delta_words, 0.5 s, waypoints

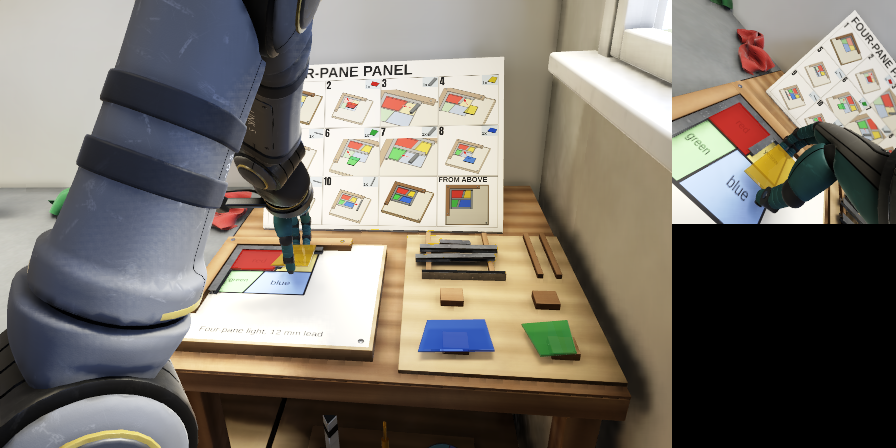R -82 361 650, 0 100 1, 15 -1 99, 53, tips 13 5 105, 20 71 105, 5 71 105. Base. Camera 1269, -3 44 90, 100 7 0

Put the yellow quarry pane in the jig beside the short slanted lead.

R right 1 down 13 away 2 close 14t500506500i500497500m500498500 B500500500
